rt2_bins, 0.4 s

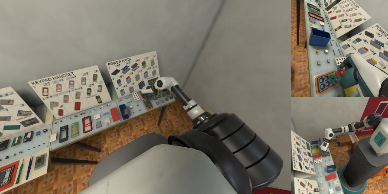R 430 -250 882, 0 0 -100, 76 65 0, 8, tips 15 31 124, 15 62 125, 6 45 62, -10 43 56, -22 42 50. Base. Head -29 54. Camera 58 -40 1506, 50 -28 -82, -48 -88 0

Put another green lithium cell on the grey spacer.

0 128 127 137 128 128 128 224 128 127 128 128 129 128 128 128 131 128 127 131 128 127 130 128 128 128 128 128
